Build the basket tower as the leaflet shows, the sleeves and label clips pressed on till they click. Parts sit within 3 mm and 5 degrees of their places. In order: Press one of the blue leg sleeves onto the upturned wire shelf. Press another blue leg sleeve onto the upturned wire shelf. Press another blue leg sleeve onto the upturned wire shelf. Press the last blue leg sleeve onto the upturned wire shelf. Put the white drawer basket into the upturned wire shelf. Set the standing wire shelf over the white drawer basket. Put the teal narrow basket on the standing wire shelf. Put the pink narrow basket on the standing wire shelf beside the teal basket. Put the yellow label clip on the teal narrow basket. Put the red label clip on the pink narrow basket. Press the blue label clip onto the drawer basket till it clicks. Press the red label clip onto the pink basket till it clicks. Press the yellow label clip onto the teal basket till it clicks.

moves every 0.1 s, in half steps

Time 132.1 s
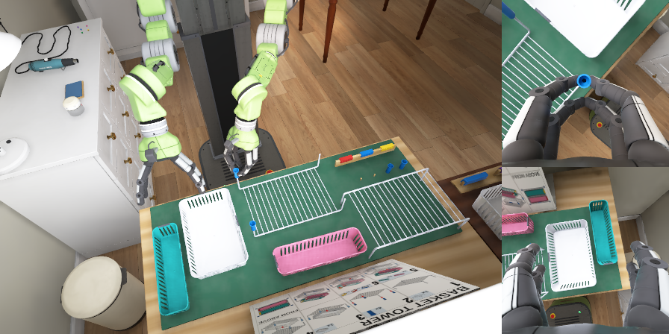C554 R440655346509585448401500484126t518426647i518574647m482574647r482426647e423629450 L477692388480593469417500555005t518509645i518487646m482495644r482504644e507641483

L499520504
L502522502
L502522502
L501522504
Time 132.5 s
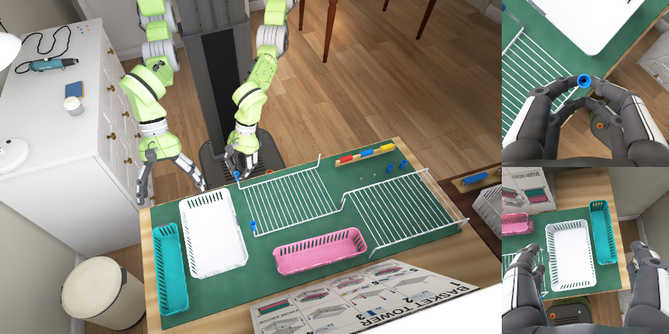C554 R440655346509585448401500484126t518426647i518574647m482574647r482426647e423629450 L476696388480593469417500555005t518509645i518487646m482495644r482504644e507642483

L501522506
L502528511
L502534511
L504534511t500465475i500548462
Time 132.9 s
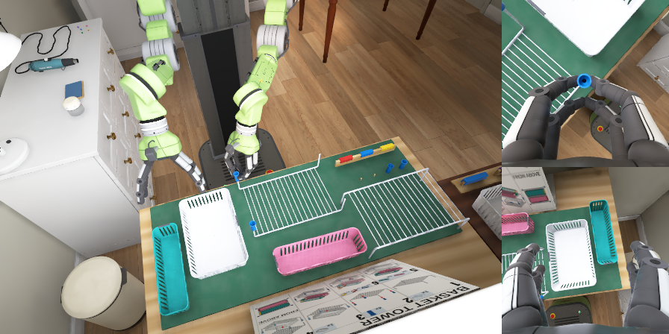C554 R440654347509585448401500484126t518426647i518574647m482574647r482426647e423629450 L476697388479592467416501555005t519509645i518487645m482495644r482504644e508643484

hold
L502532511
hold
hold
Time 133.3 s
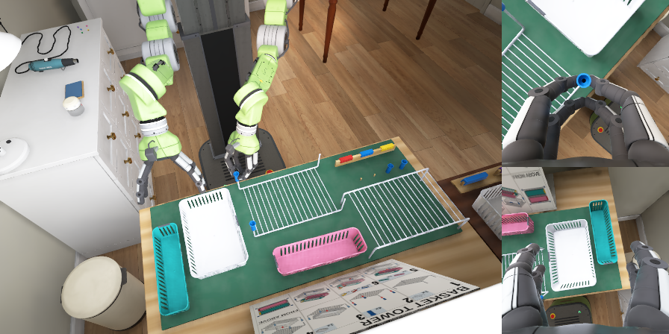C554 R440655347509585448401500484126t518426647i518574647m482574647r482426647e423629450 L476697389478592466416501555005t519508645i518487645m482495644r482504644e508643484

L504538511
L503542513
L503542513
hold
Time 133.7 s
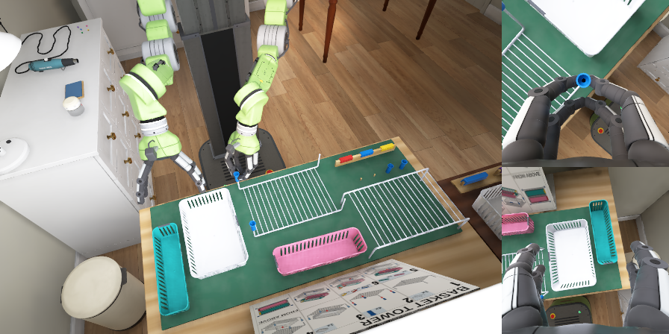C554 R440654347509585448401500484126t518426647i518574647m482574647r482426647e423629450 L476698389478591465416501555005t520508644i518487644m482495644r482504644e508643485

hold
L503518507507500497500
L502498502502500500500t499473483i500540475m500536472r500464472
L500496500500500500500t500490495i500516494m500514493r500486493
L500496502t501500500i500501500m500500501r500500501
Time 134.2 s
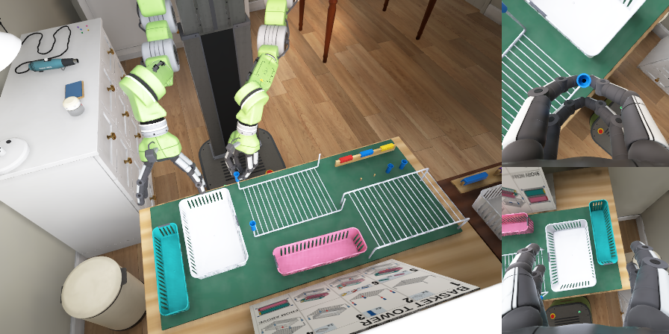C554 R440655346509585448401500484126t518426647i518574647m482574647r482426647e423629450 L476697388478591465416501555006t519509645i518487645m482495645r482505645e508643486

Lt500500499i500499500m500499500r500501500
Lt500501499i500499499m500499499r500501499
Lt500501499i500499499m500499499r500501499
Lt500505500i500495500m500494500r500506500
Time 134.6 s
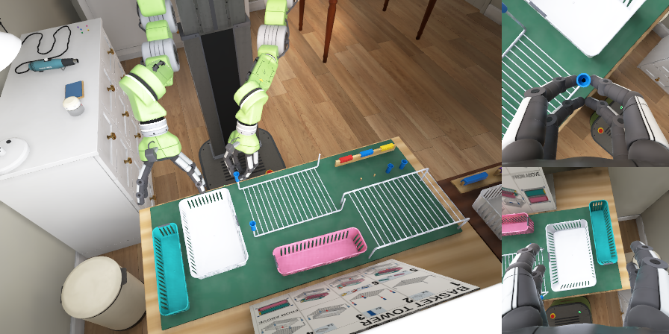C554 R440655346509585448401500484126t518426647i518574647m482574647r482426647e423629450 L476697389478591465416501555012t520512645i518483645m482492645r482508645e508643486

L502496502t499509501i500492501m500489501r500511501
L505472503500498500500i500492501m500489501r500511501
L514446503500496500500t499504501i500497501r500508501
L546450506502488500500i500501501
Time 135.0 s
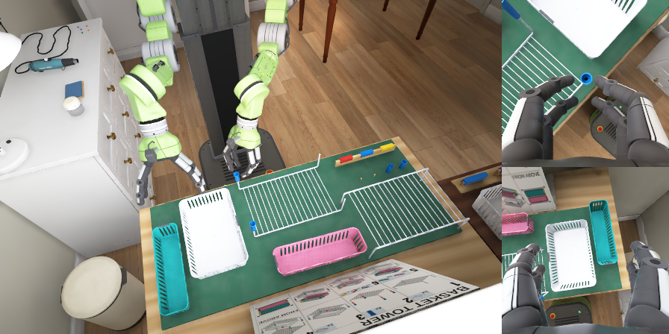C554 R440655346509585448401500484126t518426647i518574647m482574647r482426647e423629450 L478690389479591465415501553027t518520646i518476646m482481646r482519646e508642486

L584474510506476499500t500501501i500503501
L606494513508470500500i500503500m500499500r500501500
L612498512508468500500r500501500
L612500512506468499500
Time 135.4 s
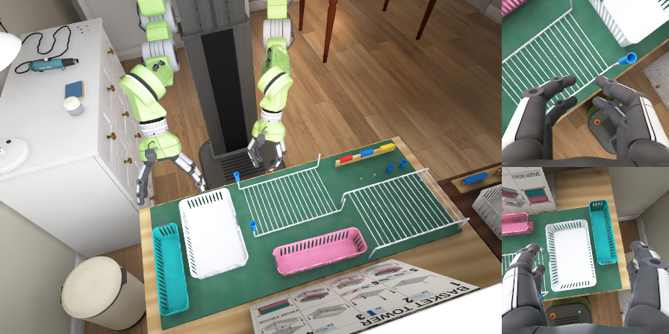C554 R440655346509585448401500484126t518426647i518574647m482574647r482426647e423629450 L500688391486593466406498534025t519521647i518479647m482480646r482520646e512640488

L612500512505468497500
L612500514505468497500
L610498513505468497500
L610500511505468497500
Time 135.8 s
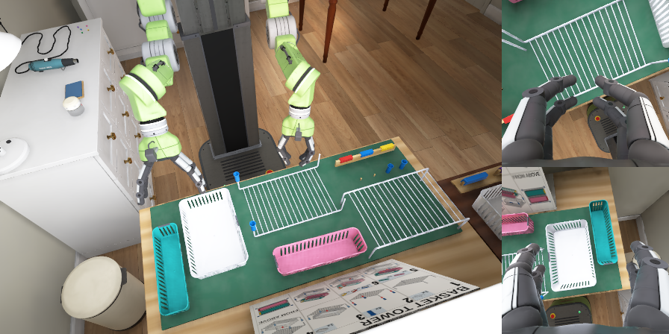C554 R440655346509585448401500484126t518426647i518574647m482574647r482426647e423629450 L524688393494594467401498512025t519521647i518479647m482480646r482520646e515639490

L610500511503468497500
L612498512500466498500
L610498511500466498500
L610498511501468496500
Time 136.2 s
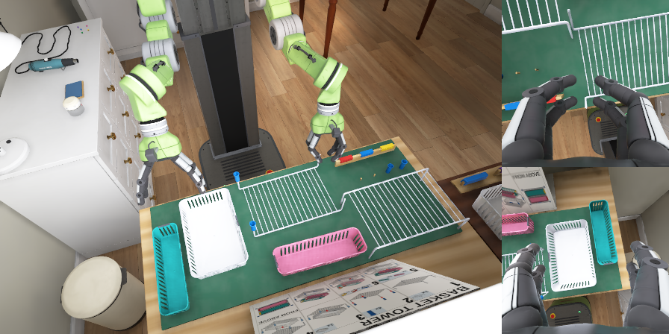C554 R440655346509585448401500484126t518426647i518574647m482574647r482426647e423629450 L547688395503595468401499488025t519521647i518479647m482480646r482520646e519638488

L610500513501468496500
L610502513498468498500
L610504511498466498500
L610510511497466495500
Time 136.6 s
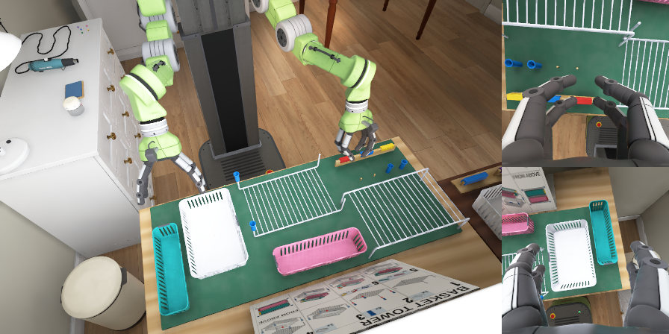C554 R440655346509585448401500484126t518426647i518574647m482574647r482426647e423629450 L571689397511594469406500465025t519521647i518479647m482480646r482520646e525637484

L606522513497466495500
L599540513497466497500
L592552510495466497500
L574554508495470495500
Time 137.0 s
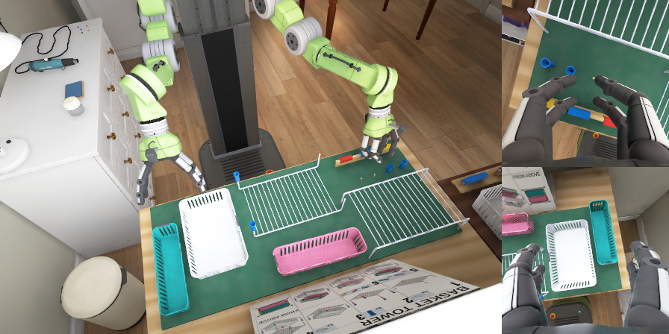C554 R440655346509585448401500484126t518426647i518574647m482574647r482426647e423629451 L591698400520594471417500444025t519521647i518479647m482480646r482520646e532638481

L554546506495478495500
L528528504497488497500
L508510502
L498500502
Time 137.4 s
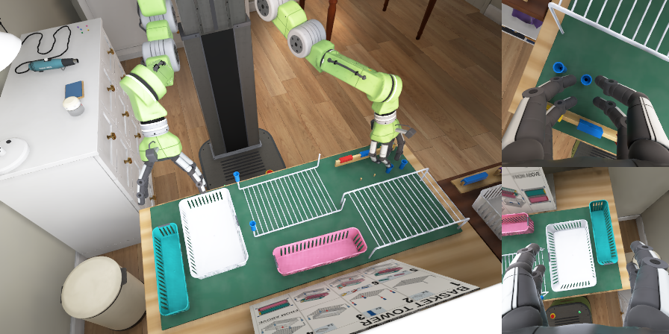C554 R440655346509585448401500484126t518426647i518574647m482574647r482426647e423629451 L597703400523593471422500437025t519521647i518479647m482480646r482520646e535639479

hold
hold
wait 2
L498500500
hold
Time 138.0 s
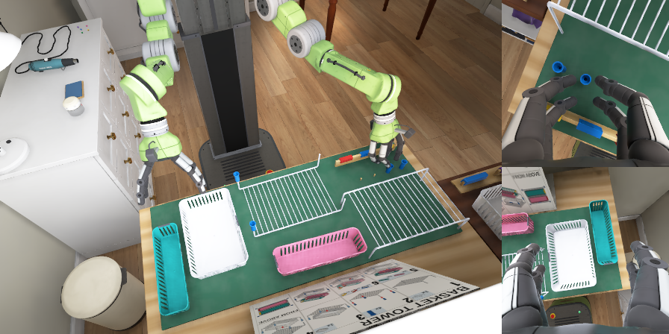C554 R440655346509585448401500484126t518426647i518574647m482574647r482426647e423629451 L597703400523593471422500438025t519521647i518479647m482480646r482520646e535640479

hold
hold
L500510502
L500522502
L500528502
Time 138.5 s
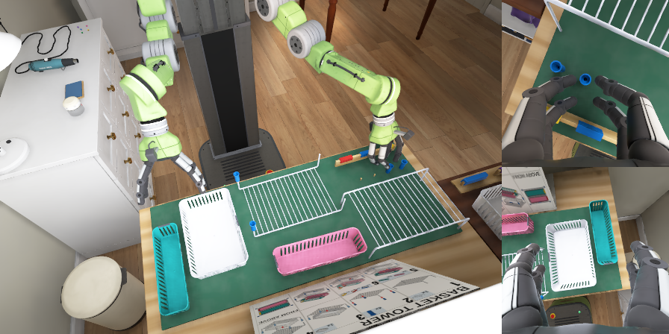C554 R440655346509585448401500484126t518426647i518574647m482574647r482426647e423629451 L597706400523593471422500438025t519521647i518479647m482480646r482520646e535640479

L500524502
L500518502
L500510502t500497500i500503500m500502500r500498500
L498506502t500495500i500505500m500504500r500496500
